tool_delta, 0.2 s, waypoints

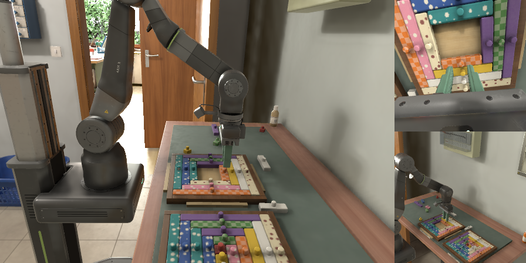R 99 349 672, 0 100 0, 2 0 100, 26. Base. Camera 427, 1 36 93, 100 -4 0

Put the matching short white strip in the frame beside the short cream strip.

R492488484500500516500
